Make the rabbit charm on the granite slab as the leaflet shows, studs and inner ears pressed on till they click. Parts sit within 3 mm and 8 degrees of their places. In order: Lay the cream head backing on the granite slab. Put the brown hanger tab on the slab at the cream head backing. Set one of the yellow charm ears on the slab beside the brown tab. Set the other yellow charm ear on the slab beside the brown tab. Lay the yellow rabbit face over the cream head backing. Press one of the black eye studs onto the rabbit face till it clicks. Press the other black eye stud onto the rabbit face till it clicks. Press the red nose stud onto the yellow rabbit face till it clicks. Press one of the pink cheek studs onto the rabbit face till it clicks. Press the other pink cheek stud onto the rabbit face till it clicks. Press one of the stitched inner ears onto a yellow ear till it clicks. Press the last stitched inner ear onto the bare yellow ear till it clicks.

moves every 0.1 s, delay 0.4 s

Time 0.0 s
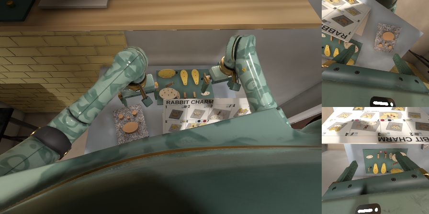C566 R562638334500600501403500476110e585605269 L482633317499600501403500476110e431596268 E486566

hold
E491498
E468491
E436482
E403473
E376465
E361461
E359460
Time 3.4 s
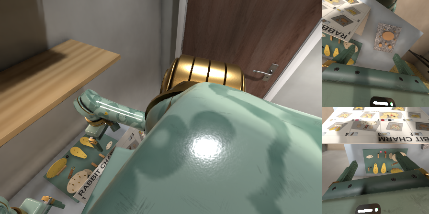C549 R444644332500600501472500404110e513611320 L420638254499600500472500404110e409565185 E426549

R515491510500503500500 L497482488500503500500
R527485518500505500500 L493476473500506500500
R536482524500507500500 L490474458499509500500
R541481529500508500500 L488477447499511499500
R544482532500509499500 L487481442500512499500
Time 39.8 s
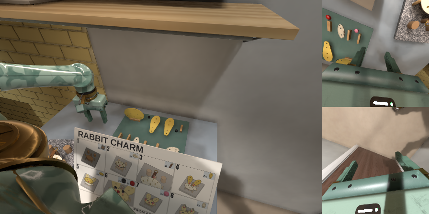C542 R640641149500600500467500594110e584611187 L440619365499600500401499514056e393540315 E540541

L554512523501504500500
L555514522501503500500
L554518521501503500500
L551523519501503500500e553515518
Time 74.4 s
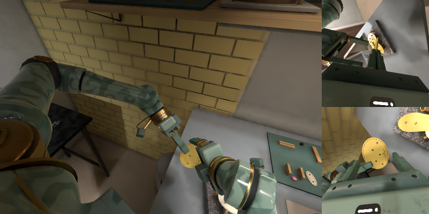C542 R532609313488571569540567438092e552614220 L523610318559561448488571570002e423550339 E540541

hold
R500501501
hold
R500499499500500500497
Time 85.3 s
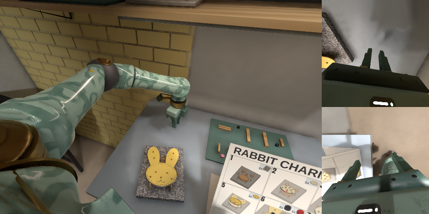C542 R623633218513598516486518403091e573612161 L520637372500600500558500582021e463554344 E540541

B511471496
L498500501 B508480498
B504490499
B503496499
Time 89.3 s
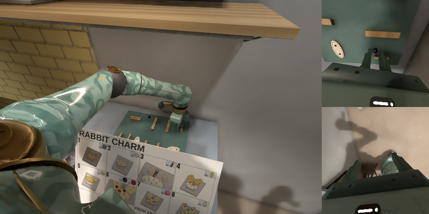C542 R623633218513598516486518403091e570612163 L523647373500600500543500590021e465561343 E540541

L500500499500499500479
hold
hold
hold
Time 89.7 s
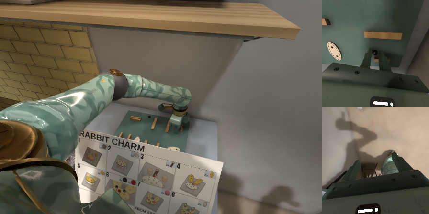C542 R623633218513598516486518403091e570612163 L523649373500600500543500590021e466561343 E540541

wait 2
L499491500
L495481500
L478474503500498500500
L459474504500496500500
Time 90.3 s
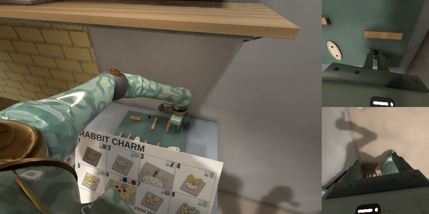C542 R623633218513598516486518403091e570612163 L523649373500600500542500591012e466561343 E540541

L446478504499495500500e448480502
L441484503499495500500
L440488501499494500500
L439489499499494500500
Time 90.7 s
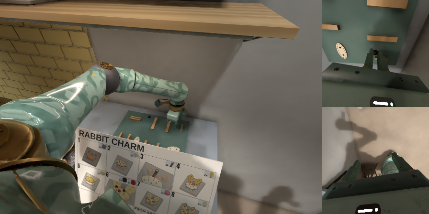C542 R623633218513598516486518403091e570612163 L514640374500600501540499592012e454555345 E540541

L438490496500495501500
L438492493500495501500
L439493490499495500500
L440493486499495500500
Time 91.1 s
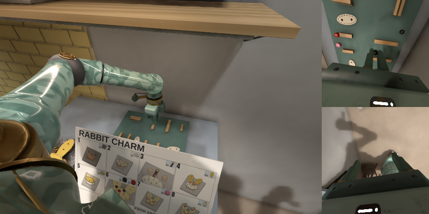C542 R623633218513598516486518403091e570612163 L489633374501600500532500595012e431549341 E540541

L441494483500495501500
L443495480500495501500
L445495476499495500500
L445496472499495500500
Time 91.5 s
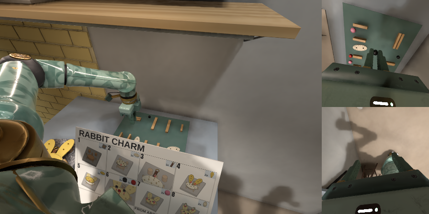C542 R623633218513598516486518403091e570612163 L463630370501600500525500597012e409546331 E540541

L447497469500495500500e467495454
L449497466500495500500e470497449
L452498463500495500500
L453499461499495501500
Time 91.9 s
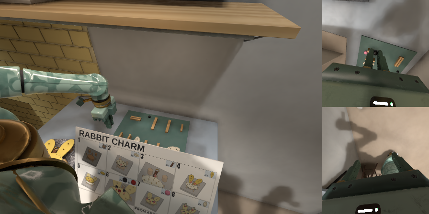C542 R623633218513598516486518403091e570612163 L438628361500600500518500598012e392543314 E540541

L455500459499495501500e484492447
L457501459500495500500e488495445
L462502461500495500500e493494451
L469503466500495500500e497495459
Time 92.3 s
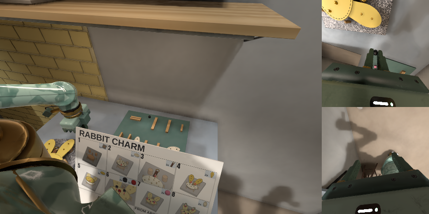C542 R623633218513598516486518403091e570612163 L417628345500600500510500599012e381540292 E540541

L479505477e499499473
L488505487e500501486
L494504494499499500500e500501495
L497501498
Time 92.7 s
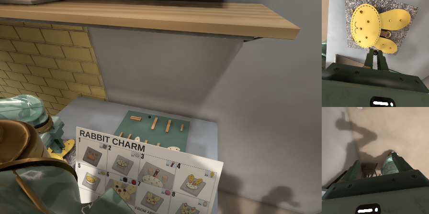C542 R623633218513598516486518403091e570612163 L401629329500600501503499600012e377538270 E540541

hold
hold
hold
hold
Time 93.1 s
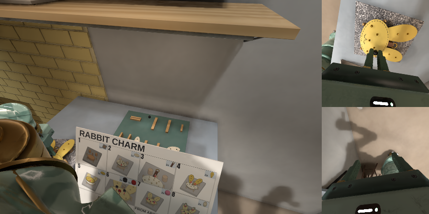C542 R623633218513598516486518403091e570612163 L397631325501600500501500600012e377539266 E540541

hold
L500505498
L500510496500500501500
L500511497
L500509499
L500507500
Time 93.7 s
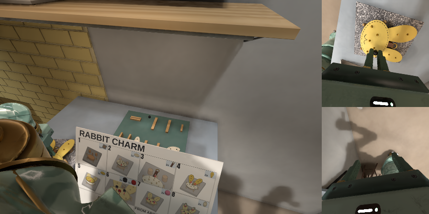C542 R623633218513598516486518403091e570612163 L397631325500600500501500600012e377539266 E540541

L500506500
hold
hold
hold
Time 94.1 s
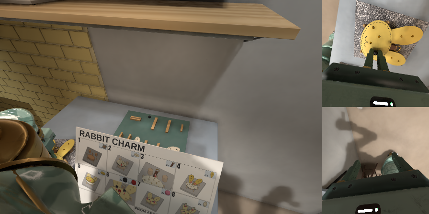C542 R623633218513598516486518403091e570612163 L397635324500600500501500600012e377540267 E540541

L499504500
L499507500e500507499
L499509500
L499511500
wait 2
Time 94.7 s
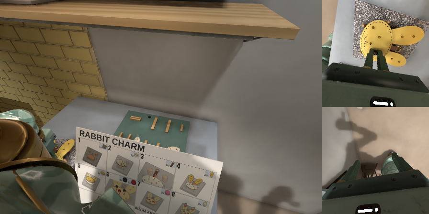C542 R623634218513598516486518403091e570612163 L397636325500600500501500600012e376541268 E540541

L499507500
L499505500
L499503500
L499502500
hold
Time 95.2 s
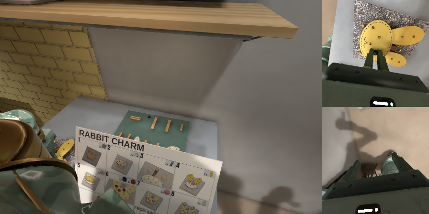C541 R623633218513598517486518403091e570612163 L397636325499600500501500600012e376541268 E540541

hold
L500500499
hold
L501499500
L501499500500500500510
L500500500500500500509
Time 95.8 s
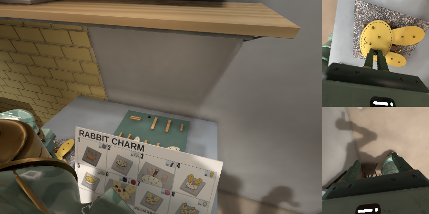C542 R623633218513598516486518403091e570612163 L397636324500600500501500600012e377541267 E540541

hold
hold
hold
hold
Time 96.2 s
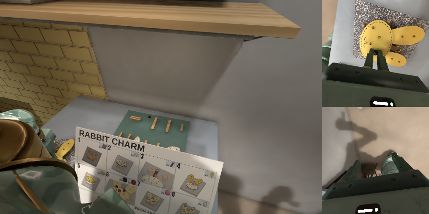C542 R623633218514598516486518403091e570612163 L397636324500600500501500600022e377541267 E540541

L501491501
L505482505501498500500
L517483519501490500500e500495515
L530488534501481499500e501502534
L538494544501478499500e504504548
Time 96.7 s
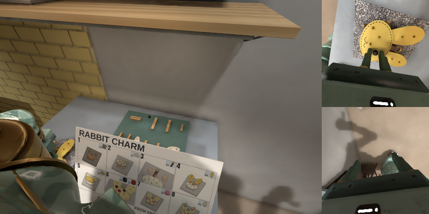C542 R623633218514598516486518403091e570612163 L397635324500600500501500600021e377540267 E540541

L540498546502479499500e509505554
L542499545502480499500e513505554
L544499543502481499500e518507554
L545501542502481499500e522508552
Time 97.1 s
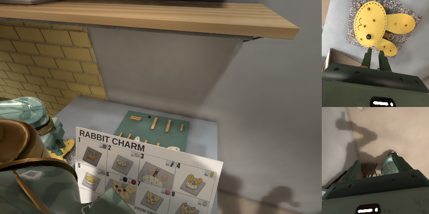C542 R623633218514598516486518403091e570612163 L408629337500600502479498598021e378540280 E540541

L545503542502481499500e526508551
L545504540502481498500
L547503539502481498500
L548504537502481498500
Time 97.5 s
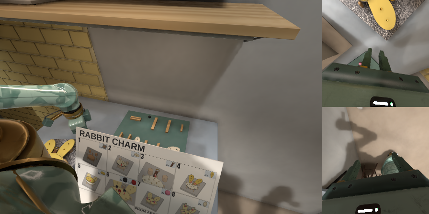C542 R623633218514598516486518403091e570612163 L427629356501600505452496588021e385542303 E540541

L549506536502482498500
L549507535502482498500
L550507534502481498500
L550509532502481498500e551506530
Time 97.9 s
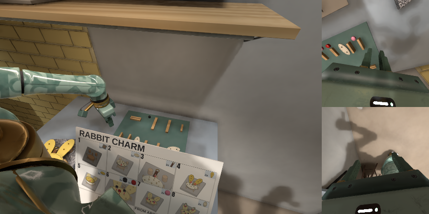C542 R623633218514598516486518403091e570612163 L448631373502600507429496570021e400545323 E540541

L550511531502481498500
L545512528502482498500
L538514522502484498500
L524513514501490498500
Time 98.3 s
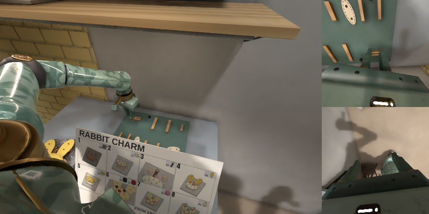C542 R623633218514598516486518403091e570612163 L470635387502600509412498548021e420548337 E540541

L511510507501496499500
L503506503
L501503502501499500500
hold
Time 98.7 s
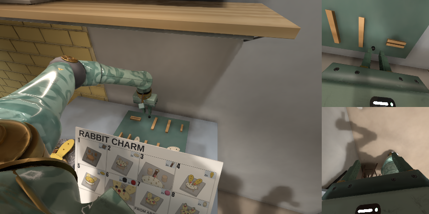C542 R623633218513598516486518403091e570612163 L486640396503599511404500528021e439553343 E540541

hold
hold
hold
hold
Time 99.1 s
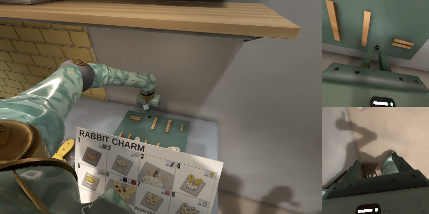C542 R623633218513598516486518403091e570612163 L487642397503599512404499526021e442554344 E540541

L497505500500500499500
L495510501
L496511501
L499510500
L500509499
L500508500
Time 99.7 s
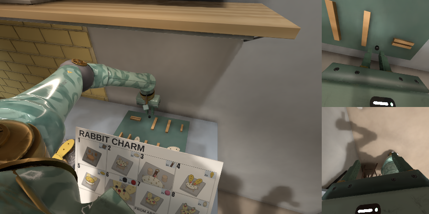C542 R623633218513598516486518403091e570612163 L486643397503599512403500526021e441556343 E540541

hold
hold
hold
L500500499500500500479
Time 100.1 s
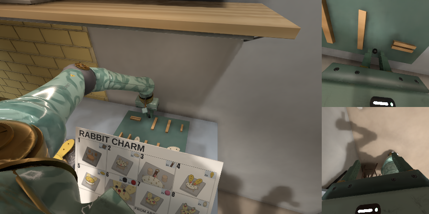C542 R623633218513598516486518403091e570612163 L486648397503599512404500526021e443558343 E540541

hold
hold
L500500500
hold
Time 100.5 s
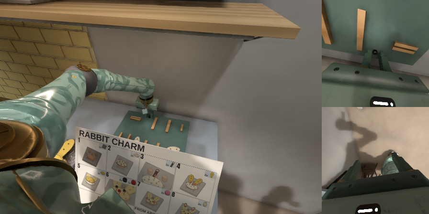C542 R623633218513598516486518403091e570612163 L486649398503599512404500526016e443558343 E540541

hold
L497492498
L492484496
L478478489499498500500
L464476481498497500500
L454479476498496500500e450480485
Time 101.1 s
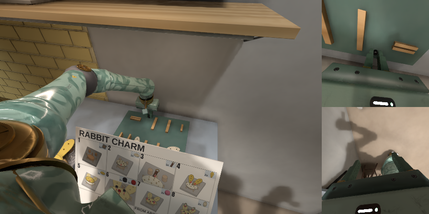C542 R623633218513598516486518403091e570612163 L486647397503599512404500526013e442557343 E540541

L450483473497496500500
L449486471497497500500
L449489470498497500500
L449490469498497500500
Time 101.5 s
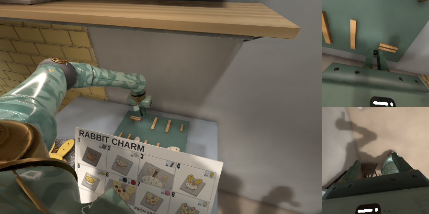C542 R623633218513598516486518403091e570612163 L472638391503599511403500523013e425550339 E540541

L450491468498497500500
L450492467498496501500
L450493466497496501500e465494460
L451494465497497500500e468496456
